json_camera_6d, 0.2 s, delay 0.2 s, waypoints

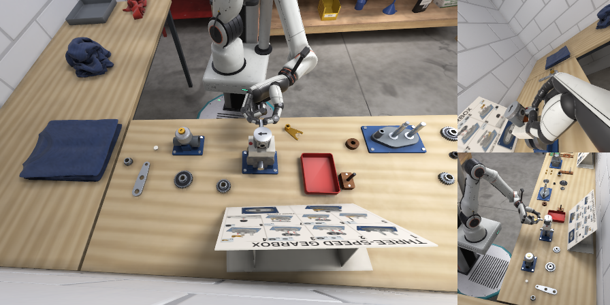R 105 -88 685, -8 97 -21, -99 -5 13, 0, tips 24 51 154, 26 80 156, 9 64 89, -15 61 79, -31 59 72. Camera 721, -8 -49 -87
{"arm": {"position": [0.105, -0.088, 0.685], "rotation": [-0.113, -0.217, -0.970, -0.990, -0.054, 0.127], "gripper": 0.000, "thumb": [0.024, 0.051, 0.154], "index": [0.026, 0.080, 0.156], "middle": [0.009, 0.064, 0.089], "ring": [-0.015, 0.061, 0.079], "little": [-0.031, 0.059, 0.072]}}

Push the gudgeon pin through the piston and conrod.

{"arm": {"position": [0.105, -0.084, 0.680], "rotation": [-0.111, -0.219, -0.969, -0.991, -0.048, 0.124], "gripper": 0.000, "thumb": [0.025, 0.059, 0.151], "index": [0.027, 0.072, 0.153], "middle": [0.009, 0.064, 0.089], "ring": [-0.015, 0.061, 0.080], "little": [-0.030, 0.059, 0.073]}}
